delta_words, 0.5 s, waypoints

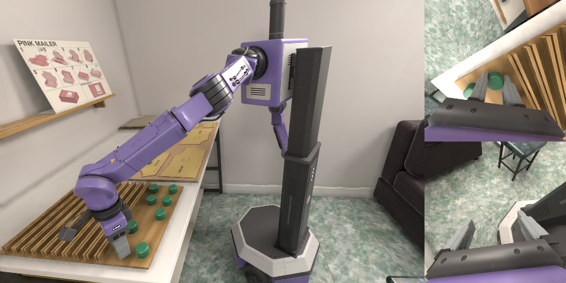R 556 820 1115, 42 75 -51, -59 -19 -78, 94. L -275 461 377, 0 100 0, -67 0 74, 33. Base. Camera 1286, -3 41 91, 100 7 0

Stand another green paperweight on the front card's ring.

R away 1 L right 10 up 40 away 30 tipaway 0 close 33 B499500500
